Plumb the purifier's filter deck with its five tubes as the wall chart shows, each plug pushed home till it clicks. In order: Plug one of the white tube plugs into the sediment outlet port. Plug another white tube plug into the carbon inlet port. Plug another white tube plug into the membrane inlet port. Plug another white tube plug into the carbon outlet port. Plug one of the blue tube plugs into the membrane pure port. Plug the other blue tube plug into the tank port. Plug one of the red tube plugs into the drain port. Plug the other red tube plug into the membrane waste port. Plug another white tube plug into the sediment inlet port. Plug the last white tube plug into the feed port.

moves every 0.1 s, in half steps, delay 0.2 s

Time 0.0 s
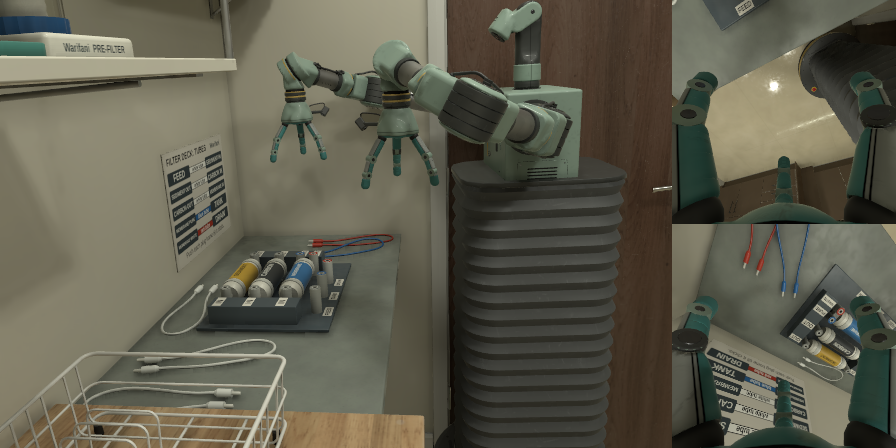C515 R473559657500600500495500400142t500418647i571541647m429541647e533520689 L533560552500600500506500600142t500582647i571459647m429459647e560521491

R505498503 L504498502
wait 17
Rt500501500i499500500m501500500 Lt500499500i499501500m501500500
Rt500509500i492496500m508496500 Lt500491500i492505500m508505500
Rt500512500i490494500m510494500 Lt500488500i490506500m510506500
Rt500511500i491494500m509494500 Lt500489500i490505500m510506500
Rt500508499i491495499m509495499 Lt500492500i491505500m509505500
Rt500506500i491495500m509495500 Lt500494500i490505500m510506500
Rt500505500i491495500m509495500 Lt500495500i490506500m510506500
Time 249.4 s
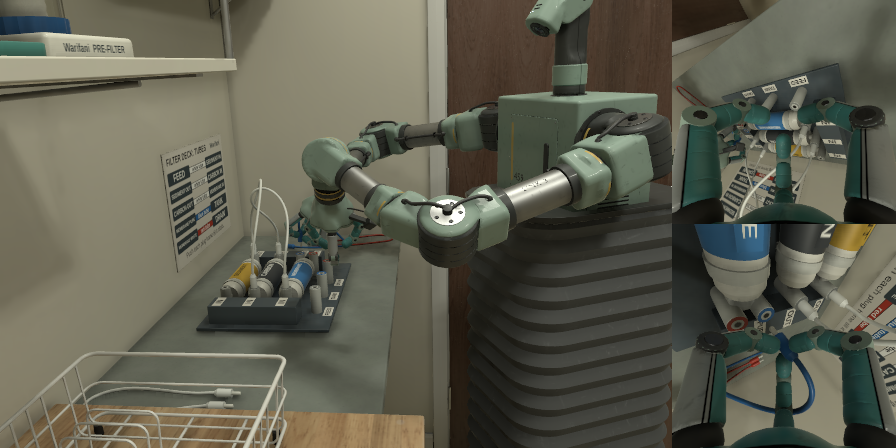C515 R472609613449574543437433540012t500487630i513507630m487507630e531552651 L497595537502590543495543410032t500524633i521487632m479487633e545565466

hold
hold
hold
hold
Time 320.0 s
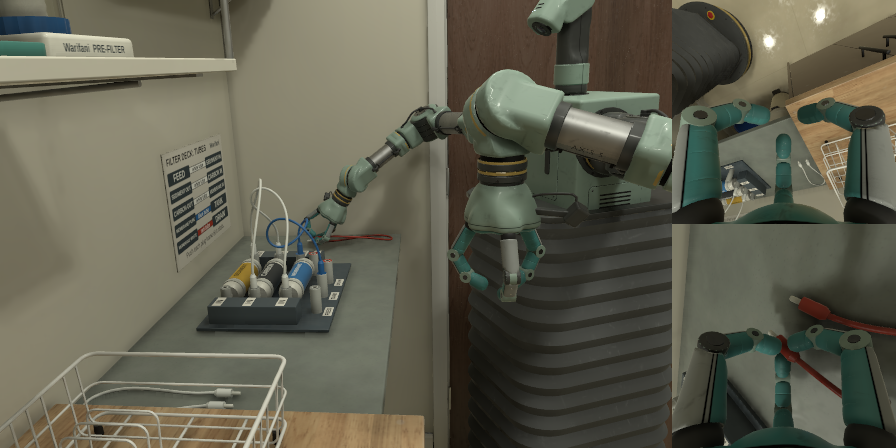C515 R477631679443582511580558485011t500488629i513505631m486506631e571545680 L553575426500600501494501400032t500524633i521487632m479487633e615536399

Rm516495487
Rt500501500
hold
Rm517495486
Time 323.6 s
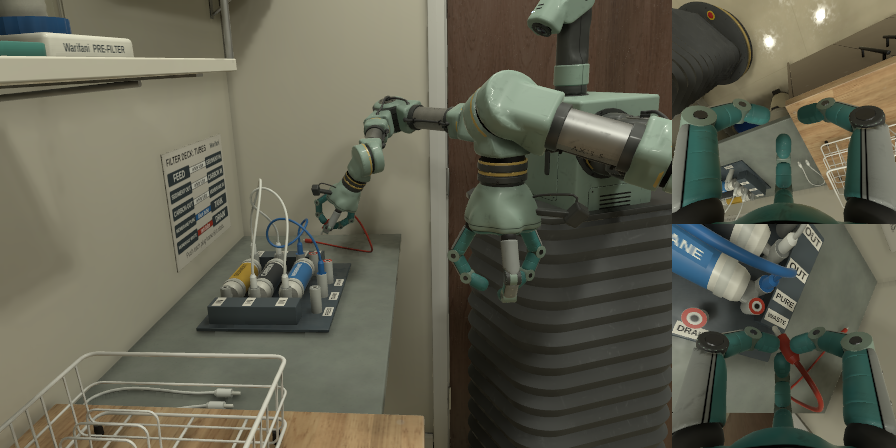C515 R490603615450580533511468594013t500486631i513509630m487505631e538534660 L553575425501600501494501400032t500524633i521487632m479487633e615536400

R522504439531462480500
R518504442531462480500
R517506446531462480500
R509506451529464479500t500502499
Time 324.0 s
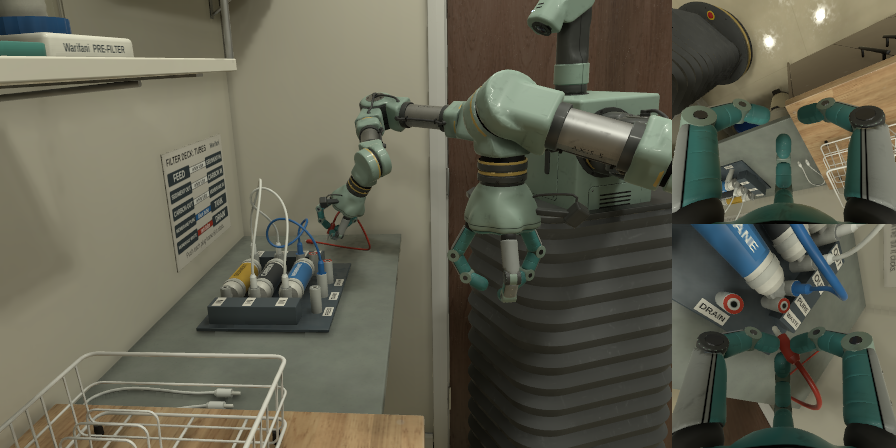C515 R493604606452580536490454588013t500486631i513508630m487506631e531532652 L553575425500600501494501400032t500524633i521487632m479487633e615536399

R505508455530464477500i486493489
R499510462529466479500
R495510470526466480500i486494490m518499487
R483512480519474485500
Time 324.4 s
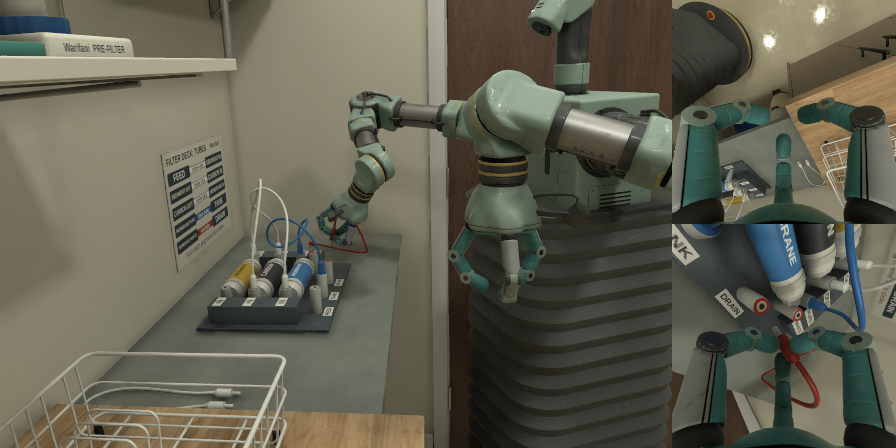C515 R494606598454579539468443576013t500486631i513508630m487506631e523530641 L553575425500600501494501400032t500524633i521487632m479487633e616536399

R473514486512482490500
R474512494
Ri486496490
hold
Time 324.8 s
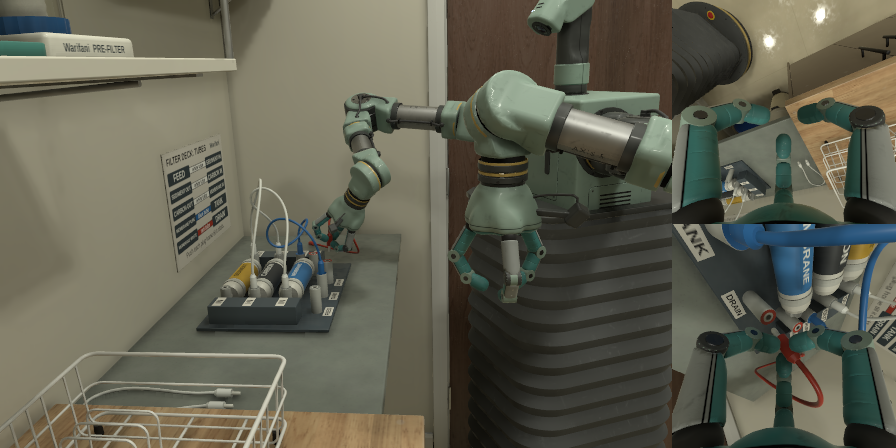C515 R491608595455579542453439564012t500487631i514507630m488507631e520531635 L553575425500600501494501400032t500524633i521487632m479487633e616536399

Rt500501500
Ri485496490
R502498501502500501500
hold
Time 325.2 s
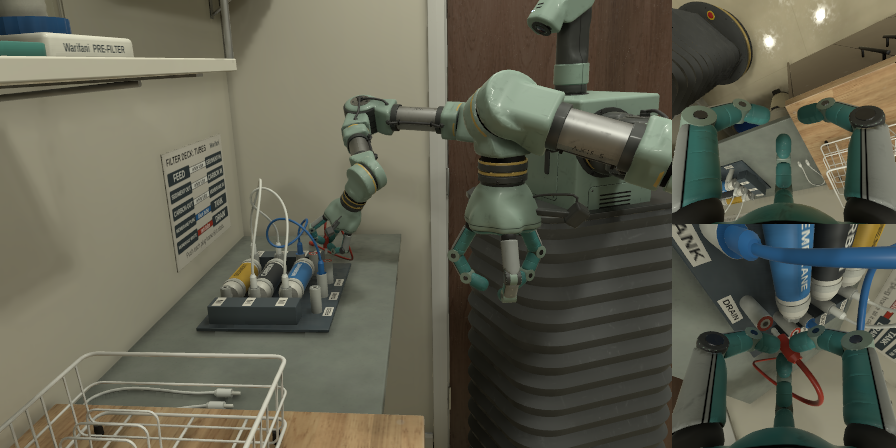C515 R490609594455579541452439564012t500487631i514507630m488507631e519532634 L553575425500600501494501400032t500524633i521487632m479487633e616536399

hold
hold
hold
hold
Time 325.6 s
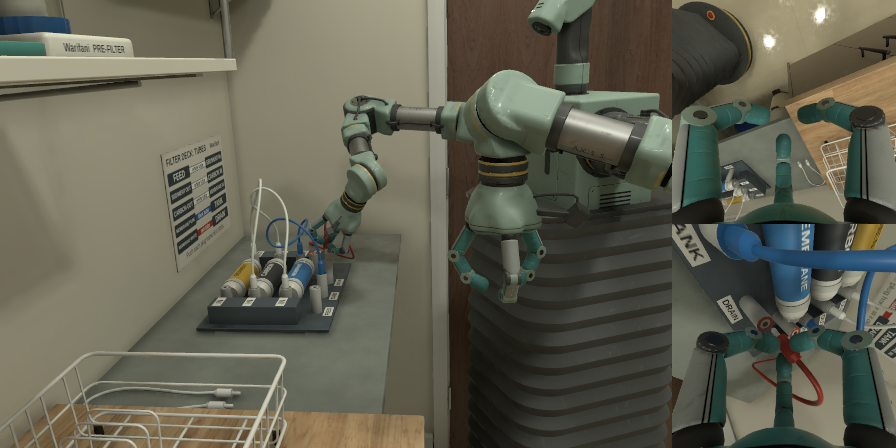C515 R490609594454578542452439563013t500487631i514507630m488507631e519532633 L553575425500600501494501400032t500524633i521487632m479487633e616536399

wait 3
R503500504504496497500
R503504504506490496500e504552513
R504510506512486495500e517614533
R503518511514482494500e526662540
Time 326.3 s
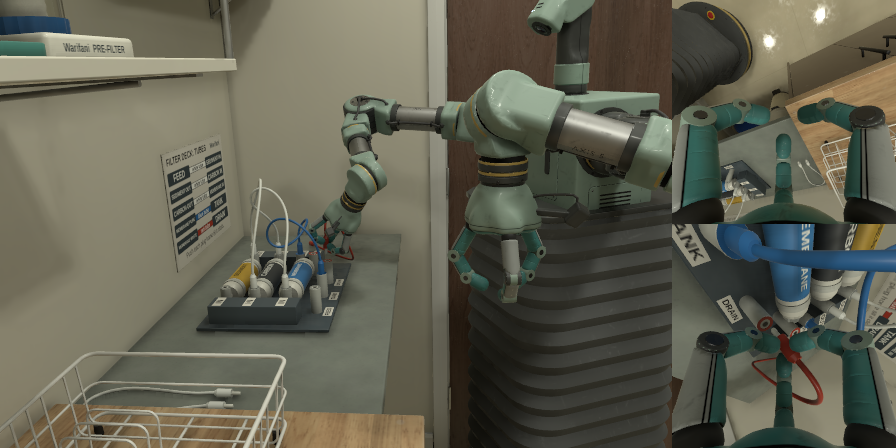C515 R490609594454578542452439563013t500487631i514507631m488507631e519532633 L553575425500600501494501400032t500524633i521487632m479487633e616536399

R502520514513486496500e530654533
R502520514e526612520
R502516510504496500500i484497489e517566511
R502510505t500500501e510538503
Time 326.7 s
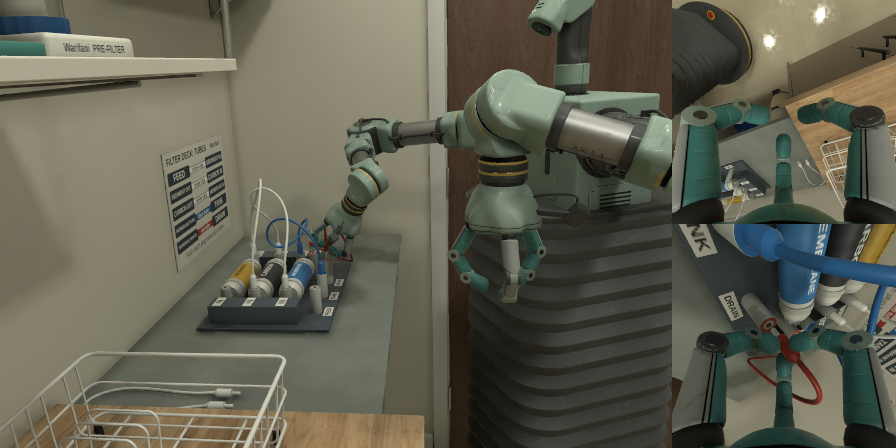C515 R490611595454578543445437555013t500487631i514507631m488507631e522551638 L553575425500600501494501400032t500524633i521487632m479487633e616536399

R502508501e506526501
R502506501m516498488e504520497
R502504501e504518497
Rt500501500
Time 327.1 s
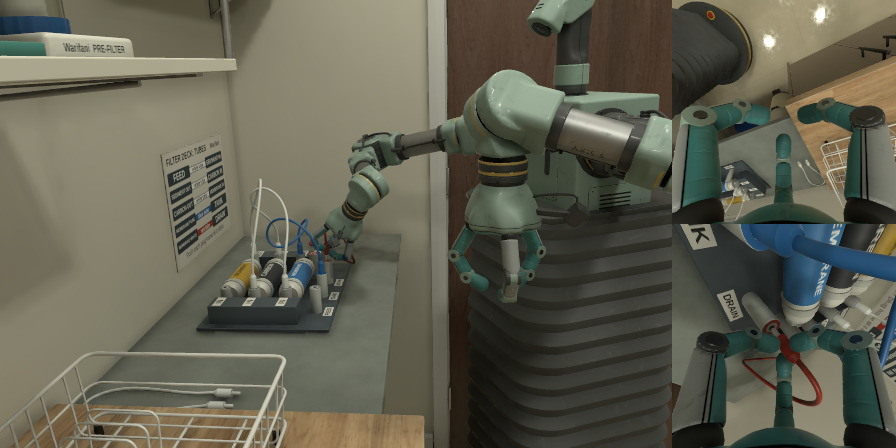C515 R490614596453577544444436553013t500486631i514507631m488507631e524559640 L553575425500600501494501400032t500524633i521487632m479487633e616536399

hold
hold
hold
hold
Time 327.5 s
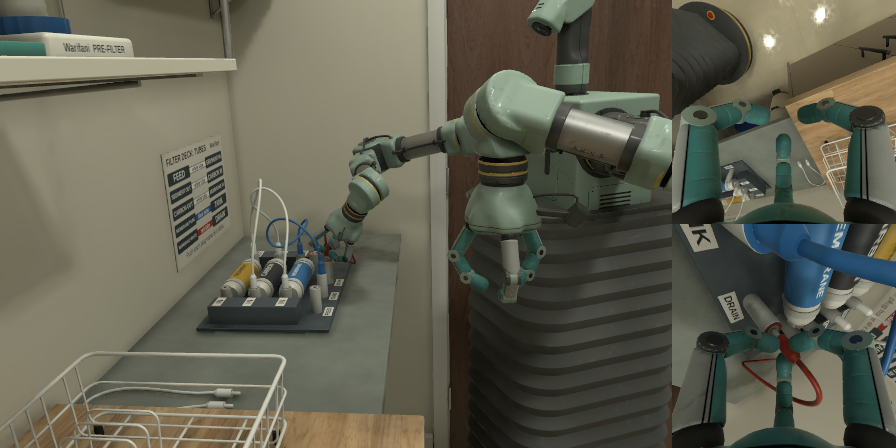C515 R490614596453577544444436553013t500486631i514507631m488507631e525561640 L553575425500600501494501400032t500524633i521487632m479487633e616536399

hold
R503500504
hold
hold
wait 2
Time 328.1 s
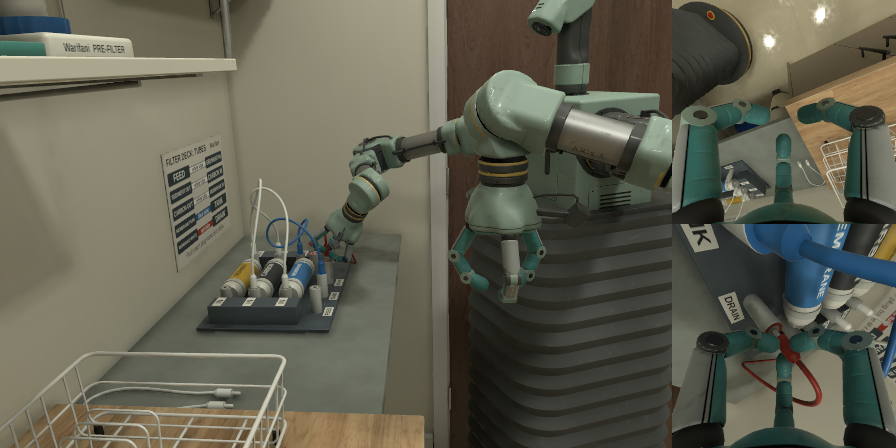C515 R490615596453577544444436553013t500486631i514507631m488507631e525561640 L553575425500600501494501400032t500524633i521487632m479487633e616536399

R501498503i484496489m517497488
Rm516497488
R501500503e503512499
R501504503e505524498
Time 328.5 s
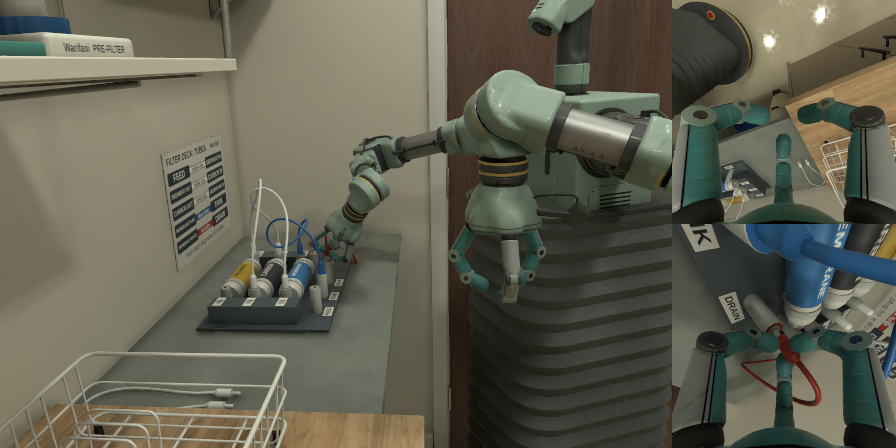C515 R490615596453577544444436553013t500486631i513508630m488507631e525562640 L553575425500600501494501400032t500524633i521487632m479487633e616536399

R501512503e510536498
R501516503e513544497
R503516504i485496489e513540497
hold
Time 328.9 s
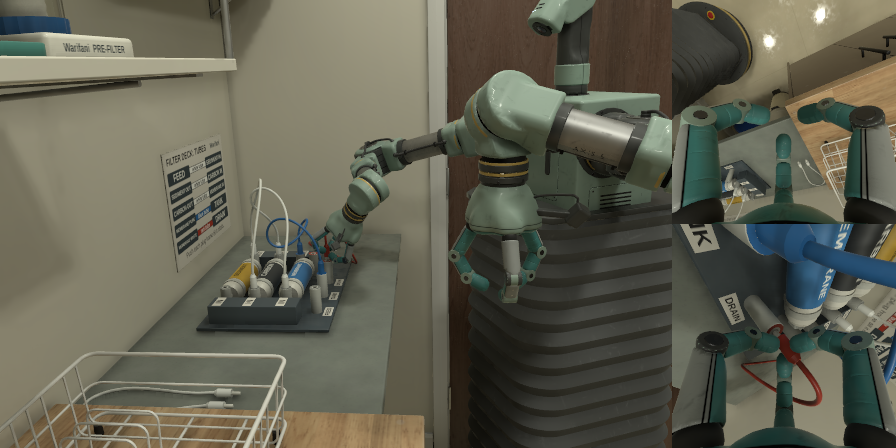C515 R490616596453577544444436553013t500486631i513508630m488508631e526564640 L553575425500600501494501400032t500524633i521487632m479487633e616536399

R501504503t500501500i488496492m511496492
Ri495499498m504499498
R501500503t500499500i500500501m499500500
Rt500497500i502501500m498501500
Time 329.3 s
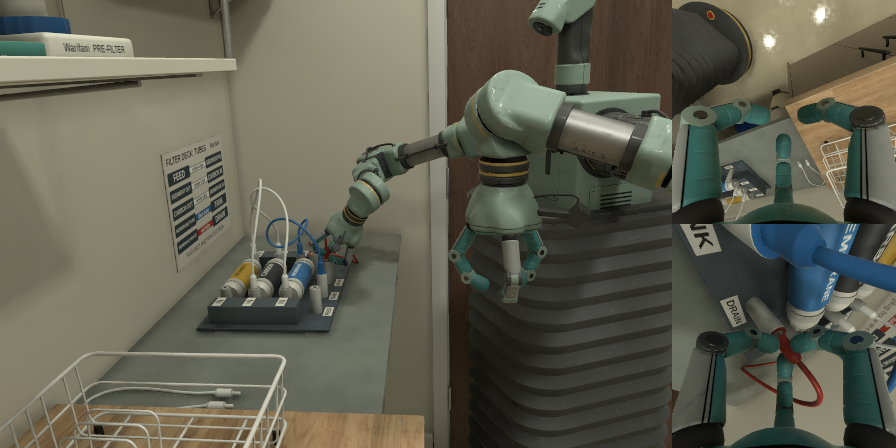C515 R490617596453577544444436553013t500486631i514508630m488508630e527568640 L553575425500600501494501400032t500524633i521487632m479487633e615536399

Rt500496500i503502500m498502500
hold
Rm499501500
Rt500498501i500500501m499500501
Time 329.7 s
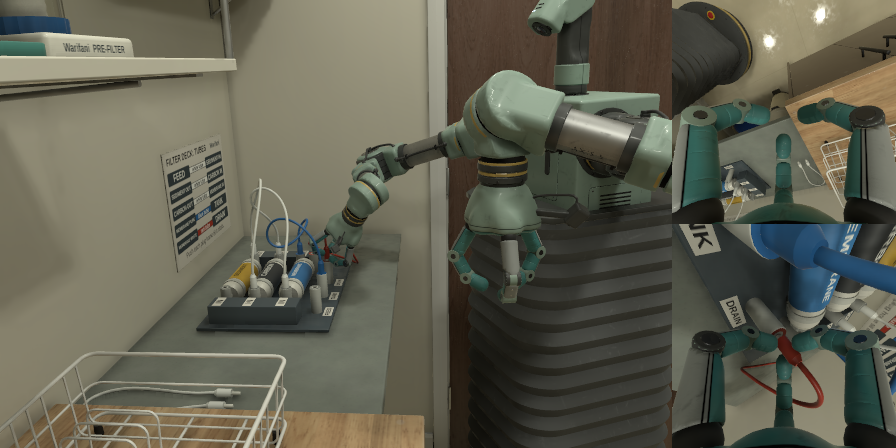C515 R489617596453577544444436552019t500483631i516509630m486509631e527568640 L553575425501600501494501400032t500524633i521487632m479487633e615536399

R504496502498502499500t500498501m498500501
R502492501496512495500t500498501i501500501
R499488502491524491500t500498501i501500501m498501501
R497484501487532486500
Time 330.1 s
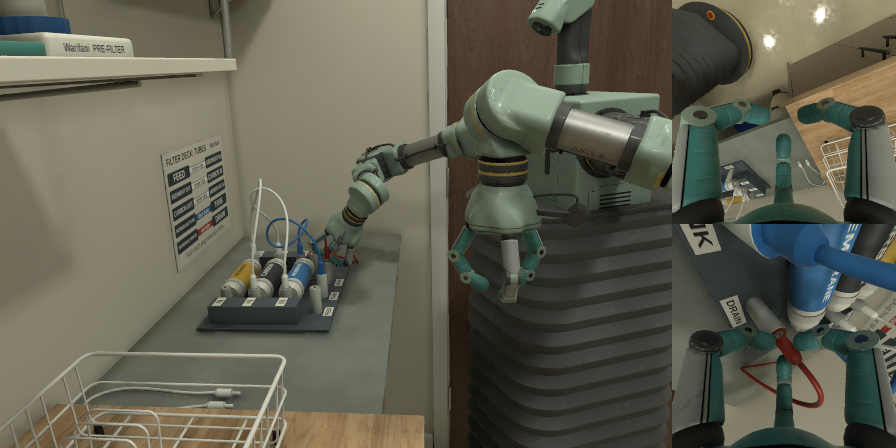C515 R490617596454577544444436553022t500481632i517510631m484509631e527568640 L553575425500600501494501400032t500524633i521487632m479487633e616536399

R497480501482538486500
R497480501480540486500
R499478502480542487500
R498480504481540488500
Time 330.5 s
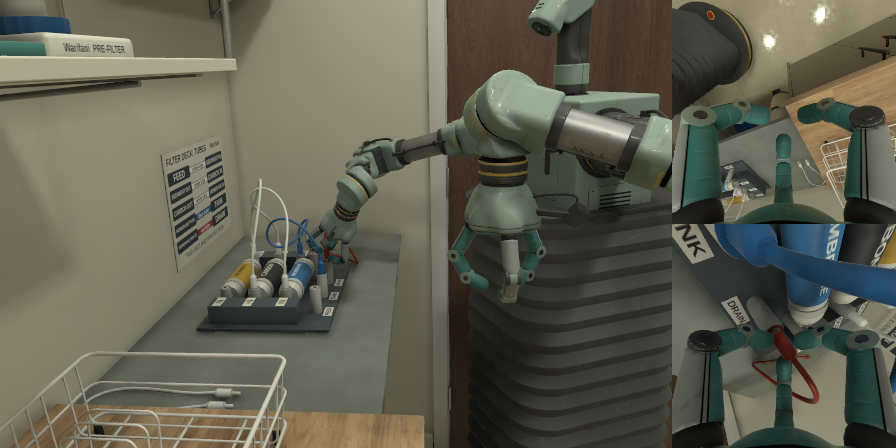C515 R489615596468584545452445568024t500480632i517510632m483510632e524562639 L553575425500600501494501400032t500524633i521487632m479487633e616536399

R498480504480538490500
R498486504486528493500
hold
hold
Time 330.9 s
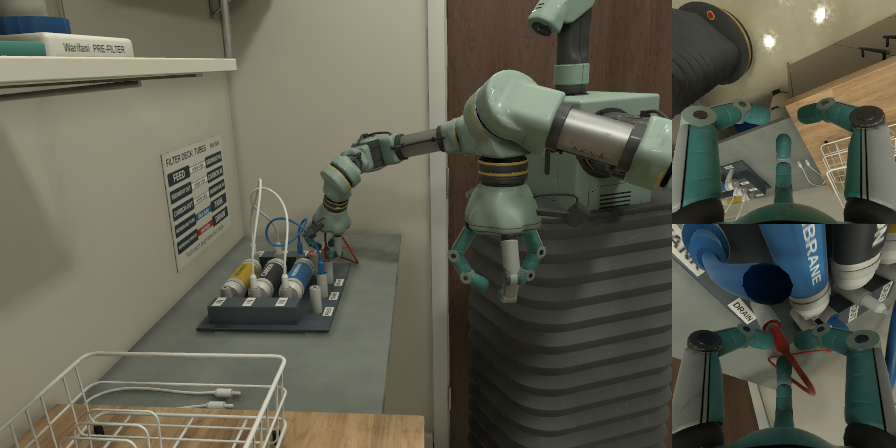C515 R489613596481589542463454581024t500479632i517510632m483510632e523559639 L553575425500600501494501400032t500524633i521487632m479487633e616536399

Rt500505500i497499500m503498500
Ri491495500m508495500
Rt500505500
Rt500504500i496498500m504498500
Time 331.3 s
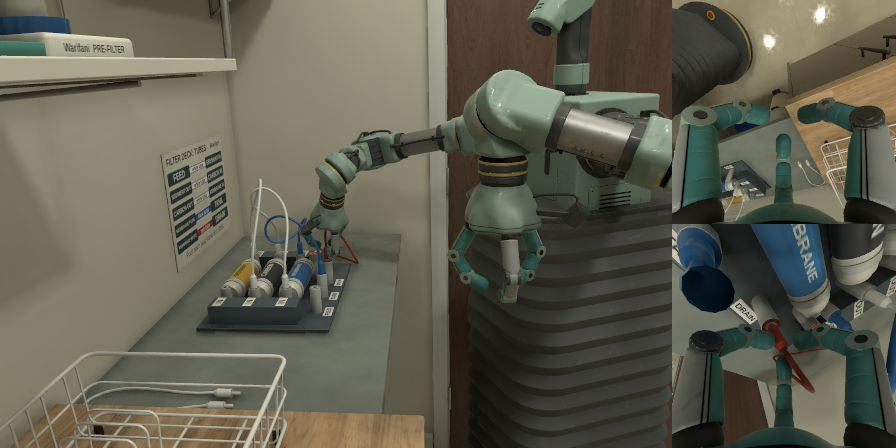C515 R489612596484590540466457584021t500482632i516509632m484509632e523558639 L553575425500600501494501400032t500524633i521487632m479487633e616536399

Rt500501499i499500499
Rt500504498i496498497m504497497
Rm505497497
hold
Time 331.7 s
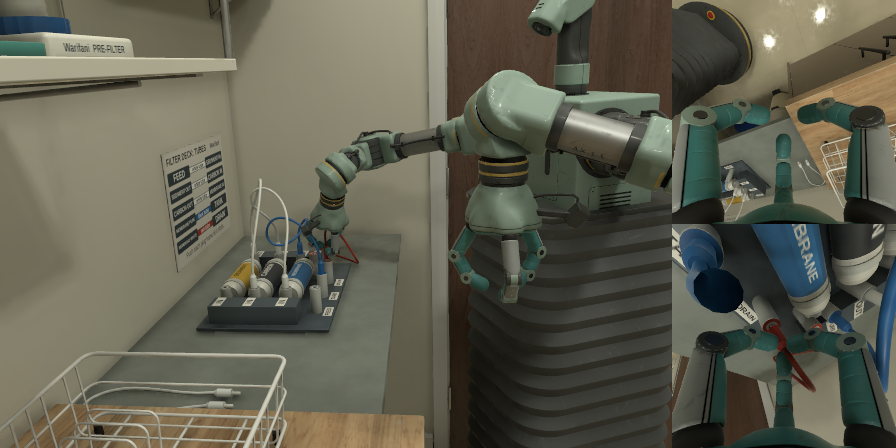C515 R489612596484590540466457584011t500485633i510506632m489507633e523557639 L553575425500600501494501400032t500524633i521487632m479487633e616536399

hold
R501502503
R501510503
R501518503t500504498
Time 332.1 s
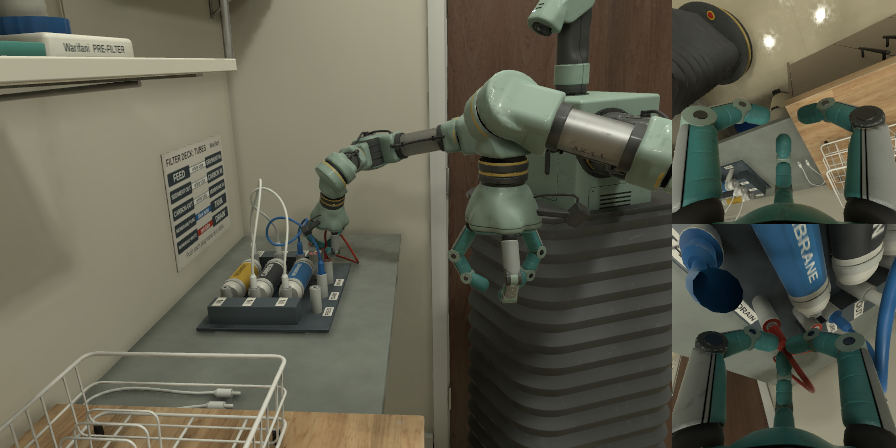C515 R489612596484590540466457584010t500485633i509506632m489506632e523557639 L553575425500600501494501400032t500524633i521487632m479487633e616536399

R503524504i496497498m506496497
R503524504t500504498i495496497m506495496
Rt500504499i494495497m508494495
R502518505t500504499i492495495m508494495
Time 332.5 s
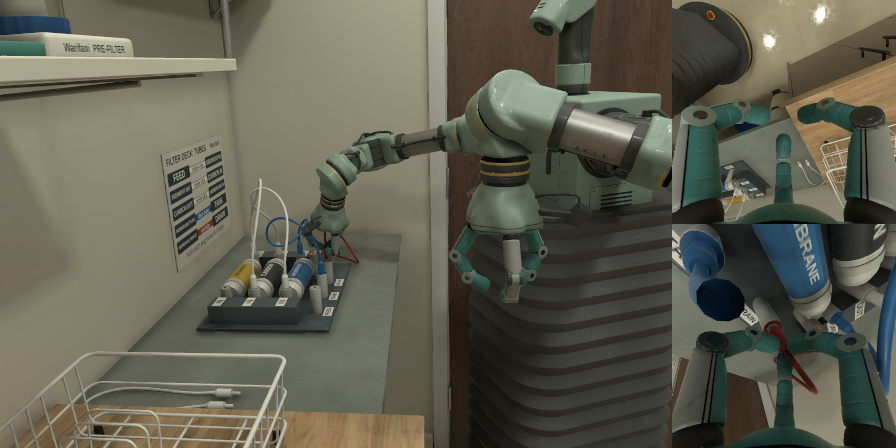C515 R489613596483590540467456584010t500487631i510507632m489508633e523558639 L554575425500600501494501400032t500524633i521487632m479487633e616536399

R502518505t500505498i492494494m509493494
R502518505
R502518505499500497500i490493493m510493493
Rt500506497
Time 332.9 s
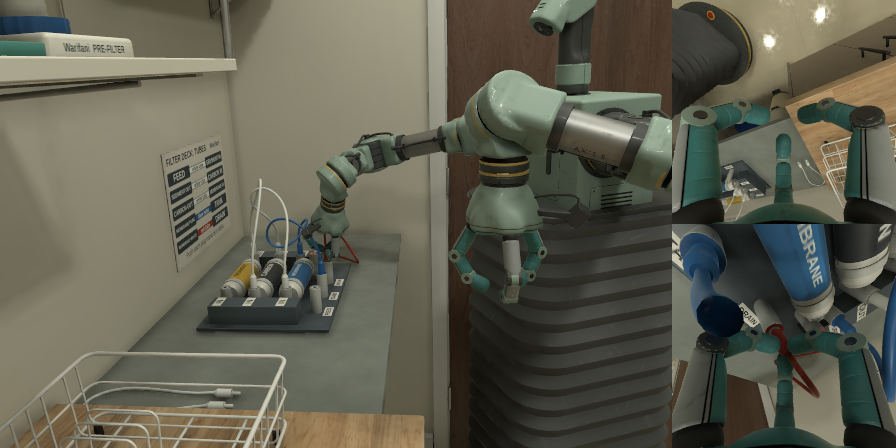C515 R489614596483590540467456584010t500487630i510507632m489508632e524560639 L553575425500600501494501400032t500524633i521487632m479487633e615536400

R503516504i489493493m511492492
R504514505t500507497i488492492m512491492
hold
Rt500508496i487492491m513491490
